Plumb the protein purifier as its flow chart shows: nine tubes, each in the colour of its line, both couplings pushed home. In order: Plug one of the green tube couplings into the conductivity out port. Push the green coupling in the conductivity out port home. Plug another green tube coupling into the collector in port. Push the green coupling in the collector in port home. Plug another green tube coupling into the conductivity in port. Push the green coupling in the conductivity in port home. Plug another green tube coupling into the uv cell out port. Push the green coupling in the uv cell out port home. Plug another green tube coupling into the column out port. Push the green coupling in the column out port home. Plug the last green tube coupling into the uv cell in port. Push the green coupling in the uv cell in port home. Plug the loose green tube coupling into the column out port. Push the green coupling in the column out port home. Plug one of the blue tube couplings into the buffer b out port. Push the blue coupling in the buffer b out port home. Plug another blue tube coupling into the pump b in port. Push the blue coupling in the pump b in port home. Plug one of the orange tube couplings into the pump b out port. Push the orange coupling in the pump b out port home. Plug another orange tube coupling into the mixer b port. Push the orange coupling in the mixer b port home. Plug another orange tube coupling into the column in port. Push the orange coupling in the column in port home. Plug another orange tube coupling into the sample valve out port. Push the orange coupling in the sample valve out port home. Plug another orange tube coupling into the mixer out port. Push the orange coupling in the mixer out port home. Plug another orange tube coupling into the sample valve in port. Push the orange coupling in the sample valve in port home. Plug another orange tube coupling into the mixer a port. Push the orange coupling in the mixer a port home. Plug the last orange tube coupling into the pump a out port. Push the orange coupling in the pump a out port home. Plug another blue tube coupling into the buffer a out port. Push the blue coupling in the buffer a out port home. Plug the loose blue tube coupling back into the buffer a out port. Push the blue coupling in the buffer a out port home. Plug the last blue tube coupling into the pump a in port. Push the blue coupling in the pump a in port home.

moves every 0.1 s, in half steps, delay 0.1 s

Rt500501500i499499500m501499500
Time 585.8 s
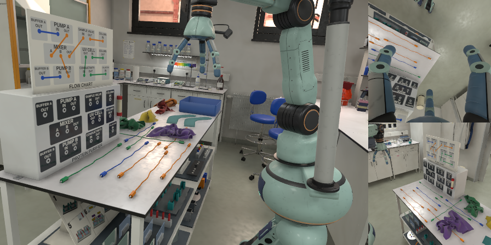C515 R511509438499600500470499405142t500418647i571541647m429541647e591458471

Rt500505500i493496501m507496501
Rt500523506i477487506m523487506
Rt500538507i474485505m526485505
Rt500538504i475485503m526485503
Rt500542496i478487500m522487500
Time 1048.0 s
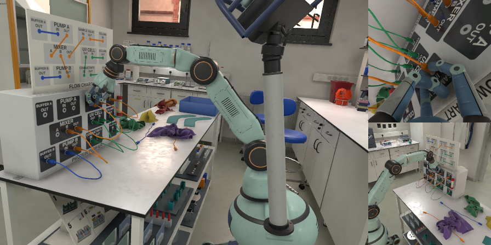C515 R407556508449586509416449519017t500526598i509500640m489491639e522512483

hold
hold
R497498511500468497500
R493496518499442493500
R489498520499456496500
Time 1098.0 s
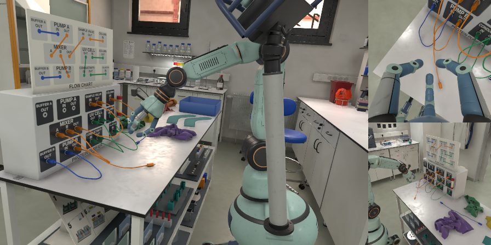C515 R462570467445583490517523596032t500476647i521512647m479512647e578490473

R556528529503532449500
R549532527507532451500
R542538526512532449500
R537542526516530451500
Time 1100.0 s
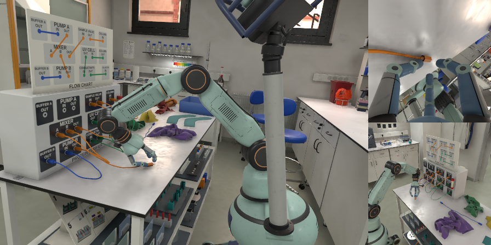C515 R472607485557573538561432540032t500476647i521512647m479512647e512520468

Rt500532482i502501500
Rt500534470
Rt500528469
Rt500519476
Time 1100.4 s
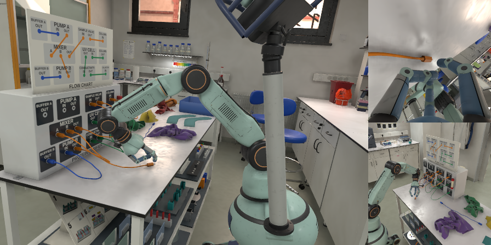C515 R472607485557573538561432540029t500515623i523513647m477513647e512520468

hold
Rt500502492
hold
Rt500499496
Rt500499497
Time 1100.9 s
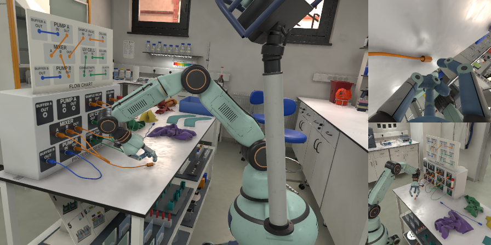C515 R472607485557573538561432540037t500528600i523513647m477513647e512520468

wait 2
R493506501
R487514501
R487524501t500500501
R490528501499498501500
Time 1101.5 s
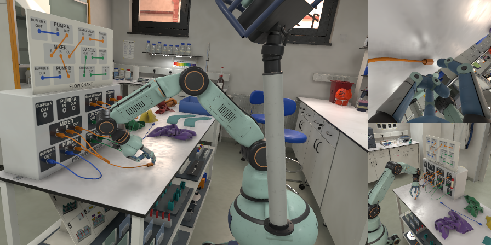C515 R470610485557573538561432540037t500528600i523513647m477513647e510522468

R496526501t500501502
R499518501
R500510500
hold
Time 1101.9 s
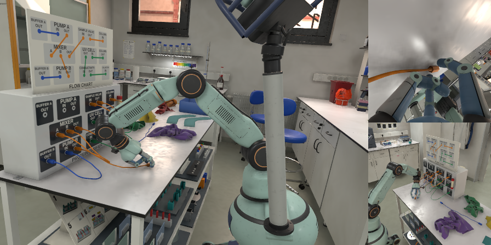C515 R470614486556574538561432541038t500529602i523513647m477513647e509524468

R500500500
hold
Ri491495500m508496500
Ri482490493m518490494
Ri481489492m519489492
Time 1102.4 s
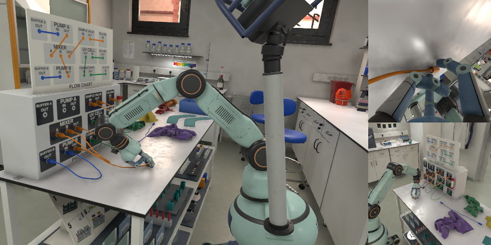C515 R470614486556574538561432541032t500529602i519511647m481511647e509524468

Ri480488487m520488487
Ri480489486m520488486
Ri480490486m520489486
Rm521492485
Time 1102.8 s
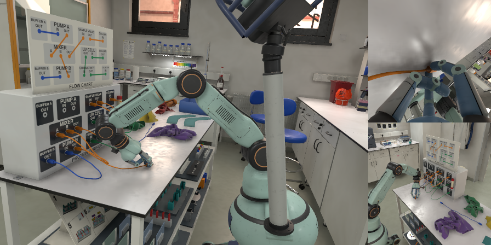C515 R470613486556573538561432541020t500529602i511503642m488504643e509524468

hold
Rm521493486
hold
hold
R508486500500494500500
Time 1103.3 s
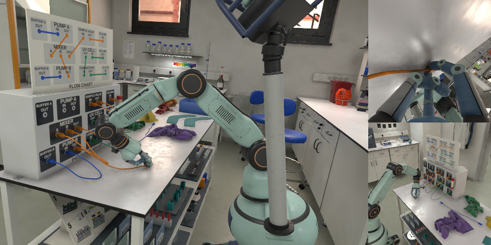C515 R470613486556573538561432541019t500529602i511502642m488503643e509524468

R518464499500486500500
R520446497499472501500
R516442493499458501500
R510444493500452500500
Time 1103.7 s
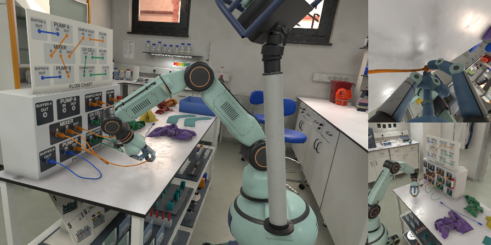C515 R473605486549574546554433550019t500529602i512497641m489500641e515517467

R504448493500452500500
R500452492500450500500
R500456492500450500500
R497458491500452500500
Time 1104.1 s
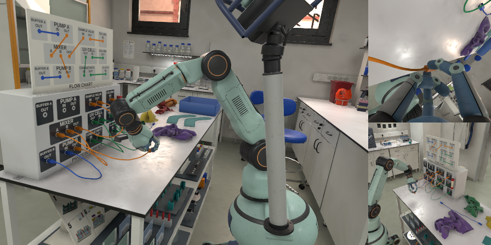C515 R473594484529574561533433567019t500529602i512497641m489500641e527507465

R496460493499452499500
R493462493499452499500
R492462494500452500500
R492464494500452500500
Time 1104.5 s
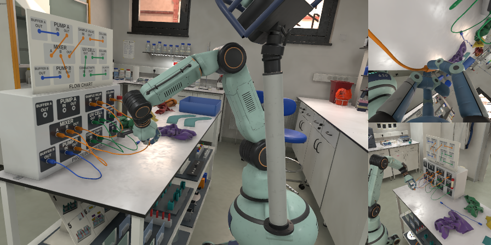C515 R471585483503574567503433574019t500529602i512497641m489500641e542498466

R492464494497452500500
R489466494497452500500
R486466494499450501500
R484466496500450500500
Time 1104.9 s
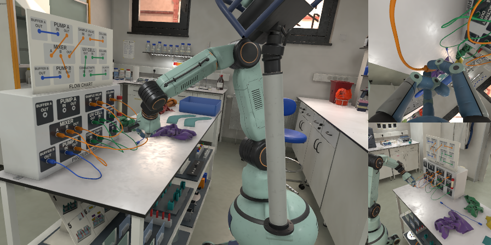C515 R468578482481575564479434572019t500529602i512497641m489500641e551495469

R484466496500452500500
R482466496497452500500
R480468497497452500500
R477466497499452499500
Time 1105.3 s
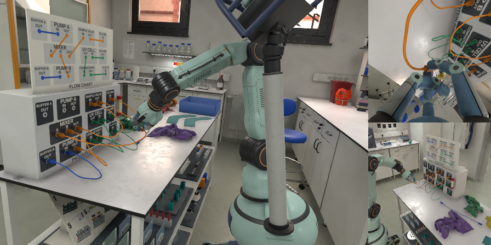C515 R464571480460575553455434560019t500529602i512496641m489500641e564492473

R473466498500452500500
R469468497497452500500
R466468497497452500500
R462468498500456500500
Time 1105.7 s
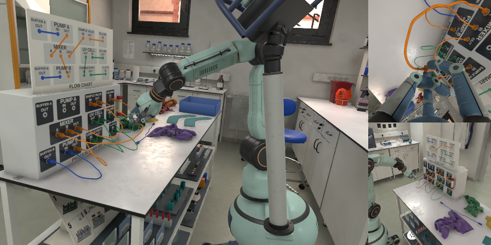C515 R458564479445576535436435541019t500529602i512496641m489500641e572491475

R458470500500462500500
R441468500500470500500
R425468501500480500500
R409474502500490500500
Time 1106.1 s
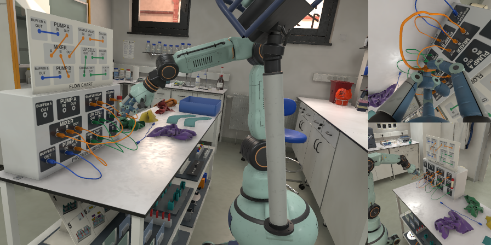C515 R446556479438576520428435523018t500529602i512496641m489500641e571491474

R397480504
R390490508
R392500511
R402508515
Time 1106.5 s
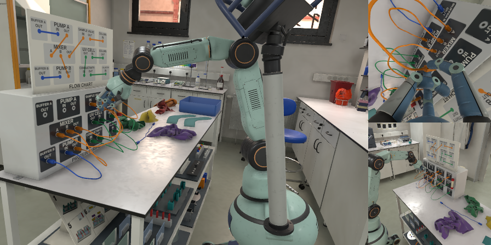C515 R424553480438576518427435521019t500529602i512496641m489500641e552495472

R415512516
R433514515
R453512512
R476508507
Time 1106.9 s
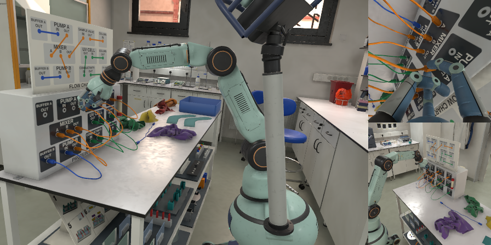C515 R407555483438576518427435521018t500529602i512496641m489501641e534503472

hold
hold
hold
hold
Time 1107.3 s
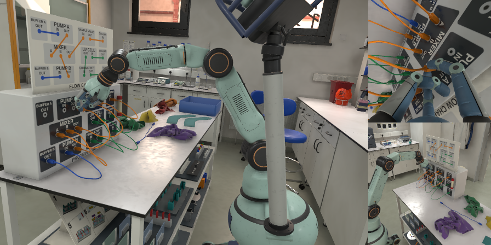C515 R405556484437576518427435521019t500529602i512496641m489501641e531504472

R499500499499506499500
R497498500497512494500
R499498501499514493500
R499500501499514493500
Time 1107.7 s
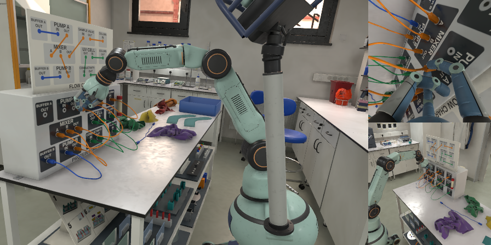C515 R405556483440578520427437526019t500529602i512496641m489501641e530505472

R499500501499514493500
R499500501499514493500
R499500501499510496500
R497500500
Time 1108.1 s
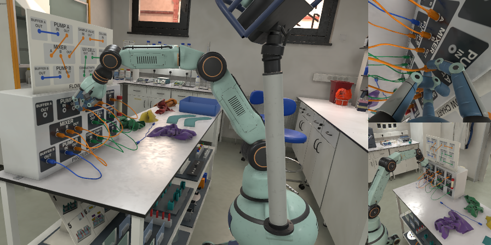C515 R405556484446581525427441534018t500529602i512496641m489501641e526508471

R484498504
R470500507
R469500508
R476496507
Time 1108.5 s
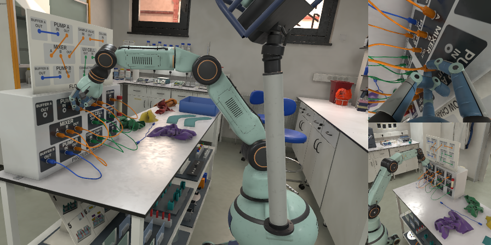C515 R401556485447581525427442535019t500529602i511494640m489499641e521511471

R482494504
R484498504
R489500503
R494500500
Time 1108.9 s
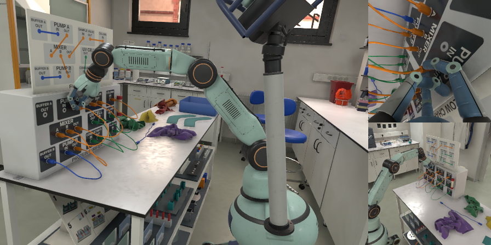C515 R399555486447581525427442535022t500529602i509487637m488496640e518514471

R500502497
R507502496
R507500496
R503500497500498500500
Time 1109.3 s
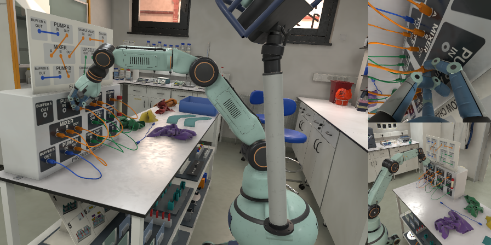C515 R400555486447581526427441535020t500529602i510490638m489500641e519513471

hold
R500498497
Ri503504502m501502498
Ri514507502m490506498
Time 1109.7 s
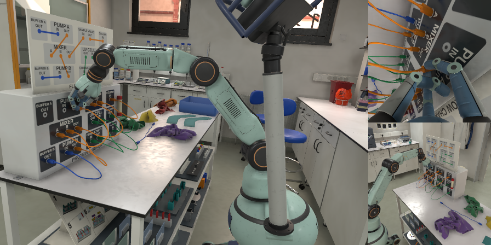C515 R400555486447581525427441535020t500529602i510491639m489500641e520513471

Ri513507501
R500500500i514508502m487507500
Ri504509505m496505505
Rt500500499i497509505m503502504
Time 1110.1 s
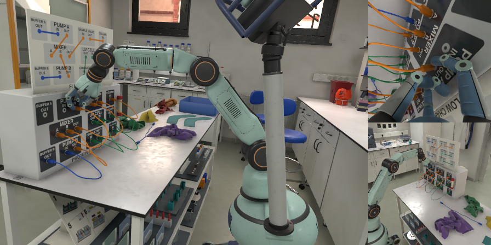C515 R400555485447581525427441534034t500529602i524500641m478507639e520513471

Ri493507504m507500503
Rt500499500i491507503m504500503
Rt500500501i489509503
Rt500500501i489510502
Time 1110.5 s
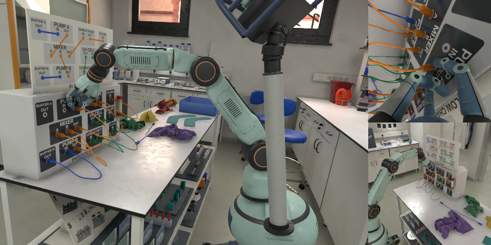C515 R401555485447581525427441534028t500528602i517507646m482509645e520512471

Ri493510501
Ri500510500
Ri507509499
R499496504t500487522i505500500m502500501
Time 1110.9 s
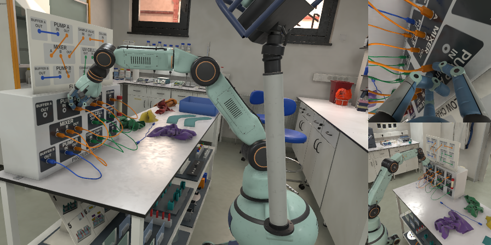C515 R401555485447581525427441534026t500529602i511509646m482509646e520512471

R504472501t500453542i512503501m497503501
R511452497t500456536i512504501
R513454496496500504500t500466519i510505500
R511468497490496510500t500485505i503502500
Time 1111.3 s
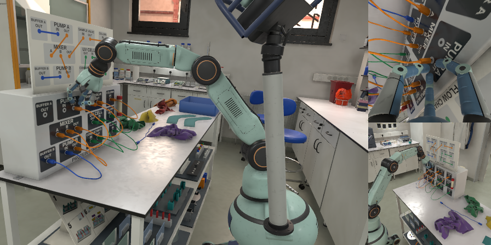C515 R402548485446581525427441534024t500487642i522512646m480511647e521512471

R510480499481494521500t500493503i498500501
R511486497472494531500t500496502
R513492496466496537500t500498501i497499500
R513500496466500539500
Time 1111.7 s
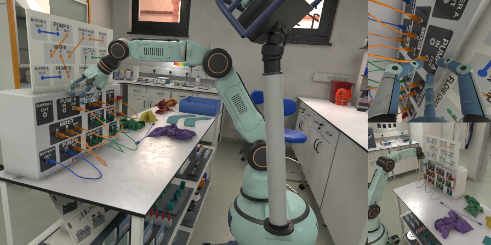C515 R404544484432573510436435542032t500476647i522513647m479512647e531505473

R509510494466508542500
R504516493464516544500
R501518499467526546500
R499520499471532545500
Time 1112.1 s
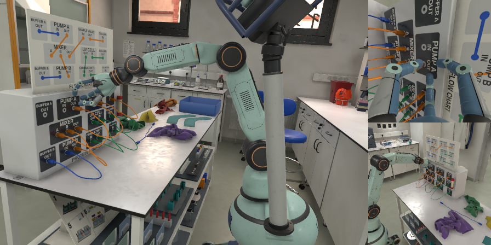C515 R405546482413549501462432563032t500476647i521512647m479512647e543498475

R499520499479534538500
R497518500486532528500
R499520504490532521500
R497528503493528516500
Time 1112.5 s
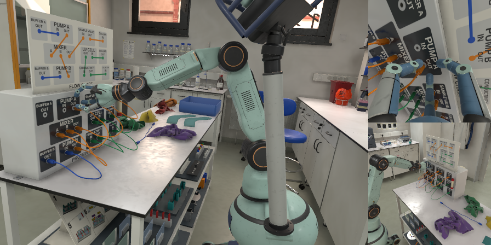C515 R404549483405527517497437578032t500476647i521512647m479512647e543498473

R494532503497524508500
R496532504500514503500
R497526503501504499500
R500514503
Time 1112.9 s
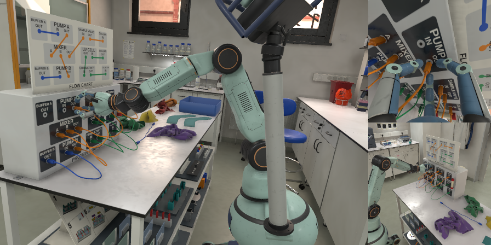C515 R403556484407523530511439579032t500476647i521512647m479512647e538501471

hold
R500500500
hold
Rt500505500i495497500m505497500
R497500500500502500500
Rt500505500i495497500m505497500
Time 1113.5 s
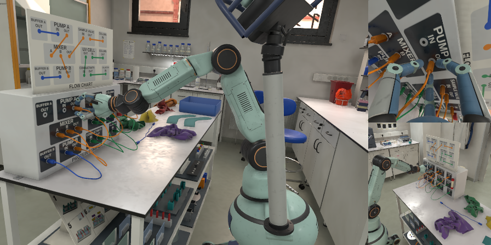C515 R403557484407523530510439579027t500479647i519511647m481511647e537501471

R497500500t500505500i495497500m505497500
Rt500505500i495497500m505497500
Rt500505500i495497500m505497500
Rt500505500i495497500m501500499
